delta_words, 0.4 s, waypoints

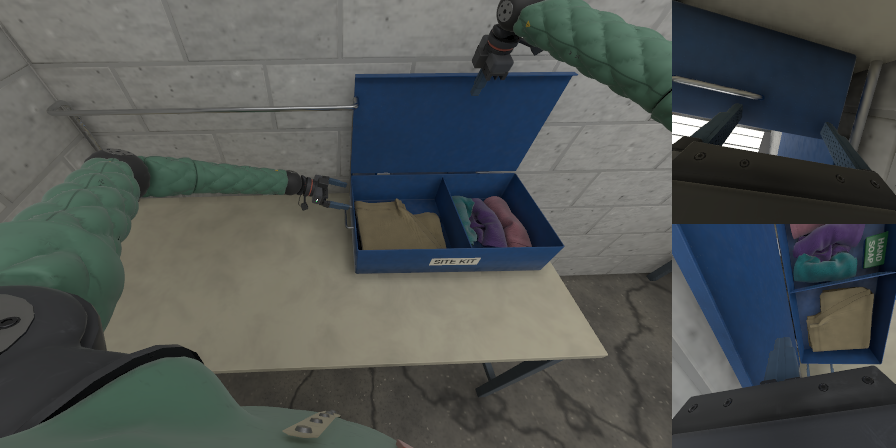R 392 361 802, -1 97 26, 4 26 -97, 0. L 31 736 771, 94 34 4, -5 0 100, 110. Base. Head 20 49. Camera 858, 0 76 65, 100 0 0

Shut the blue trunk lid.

R right 1 L right 11 down 1 away 2 cw 1 B500500500
